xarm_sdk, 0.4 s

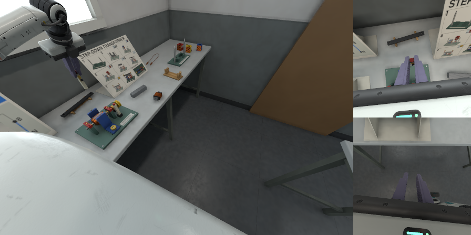R 329 -371 223, -8 -48 -87, -98 20 -2, 24. L 414 693 254, 1 43 -90, 100 -2 0, 13. Base. Head 25 50. Camera 140 33 550, 58 27 -77, 42 -91 0
right.set_servo_cartesian([329.1, -371.4, 223.2, -178.8, -29.3, -101.9])
right.set_gripper_position(160)
left.set_servo_cartesian([413.6, 692.6, 253.9, 180.0, -25.6, 88.8])
left.set_gripper_position(85)
base.move(0.0, 0.0, 0.0)
head.move(25.0, 50.0)

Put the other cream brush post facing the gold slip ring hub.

right.set_servo_cartesian([329.1, -371.6, 223.2, -178.8, -29.3, -101.9])
left.set_servo_cartesian([431.0, 602.3, 224.9, 179.7, -25.1, 88.9])
left.set_gripper_position(0)
